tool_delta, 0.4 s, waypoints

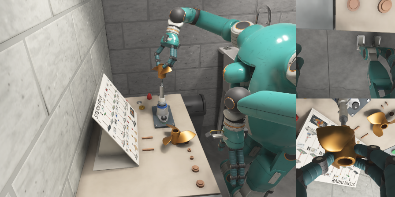R 48 367 1003, -34 86 -38, 76 1 -65, 26, tips 0 -24 145, 12 20 146, -12 18 146. L 231 546 547, 0 100 0, -5 0 100, 126, tips 0 75 145, 12 -74 147, -12 -74 147. Base. Camera 1453, -3 47 88, 100 5 0

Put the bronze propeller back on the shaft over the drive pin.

R518499531499502498485t500529487i500476490m500475489 L500500500 B500500500
